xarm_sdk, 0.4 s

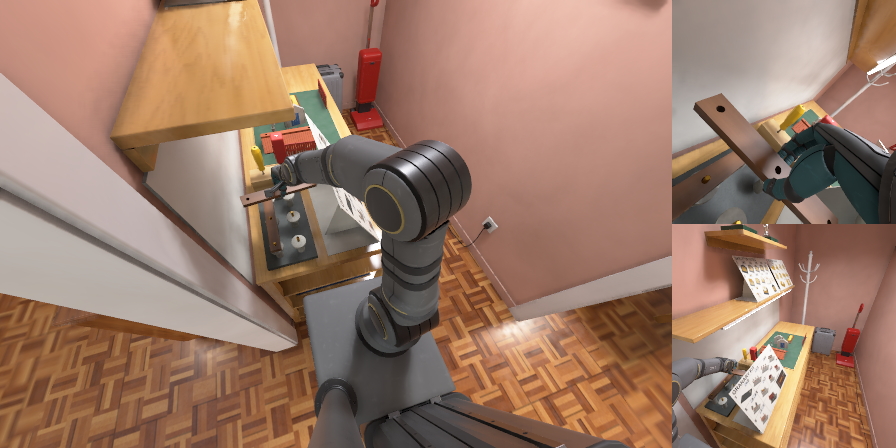R 491 189 189, 6 17 -98, 96 24 10, 27, tips 13 20 105, 17 59 105, 4 60 105. Base. Head -15 58. Camera 6 141 715, 51 -14 -85, -26 -97 0
arm.set_servo_cartesian([491.3, 188.8, 188.6, 174.3, -8.4, 105.0])
arm.set_gripper_position(287)
arm.move_thumb(12.8, 19.6, 104.8)
arm.move_index(17.3, 59.2, 105.4)
arm.move_middle(3.7, 59.5, 105.5)
base.move(0.0, 0.0, 0.0)
head.move(-15.0, 57.9)

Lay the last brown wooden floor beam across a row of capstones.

arm.set_servo_cartesian([496.1, 189.8, 183.2, 177.0, -16.9, 85.9])
arm.set_gripper_position(129)
arm.move_thumb(13.4, 34.6, 101.0)
arm.move_index(17.6, 50.2, 103.1)
arm.move_middle(3.0, 54.1, 104.2)
base.move(0.1, 0.2, 0.0)
